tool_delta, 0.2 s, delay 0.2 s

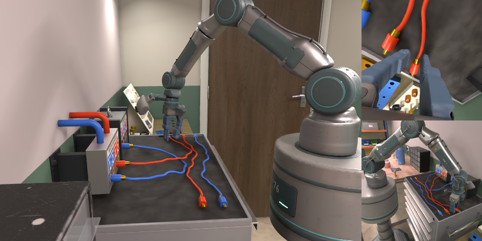R -60 364 1161, -12 99 -7, -87 -14 -47, 28. Camera 1336, 0 24 97, 100 0 0

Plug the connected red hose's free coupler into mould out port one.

R500500500500500500486
